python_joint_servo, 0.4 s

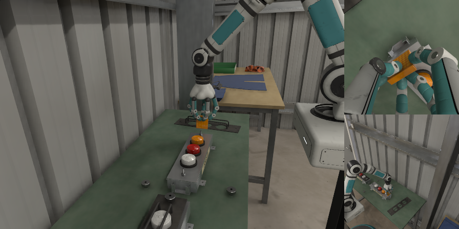R joints 13 18 117 0 44 -103, 512 -103 118, 1 0 -100, 1 100 0, 9, tips 0 -12 146, 30 -10 146, 7 10 146, -7 10 146, -29 -10 146. Torso joints 692. Base. Camera 338 824 490, 29 -89 -35, -95 -30 -4
arm.servo_j([0.229, 0.321, 2.044, 0.008, 0.766, -1.796])
arm.gripper.move(0.009)
arm.move_thumb(0.000, -0.012, 0.146)
arm.move_index(0.030, -0.010, 0.146)
arm.move_middle(0.007, 0.010, 0.146)
arm.move_ring(-0.007, 0.010, 0.146)
arm.move_little(-0.029, -0.010, 0.146)
torso.move(0.692)
base.move(0.000, 0.000, 0.000)

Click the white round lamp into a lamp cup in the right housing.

arm.servo_j([0.240, 0.376, 2.029, 0.005, 0.741, -1.816])
arm.gripper.move(0.000)
arm.move_thumb(0.000, 0.000, 0.139)
arm.move_index(0.013, -0.005, 0.139)
arm.move_middle(0.001, -0.004, 0.138)
arm.move_ring(-0.001, -0.005, 0.137)
arm.move_little(-0.014, -0.005, 0.138)
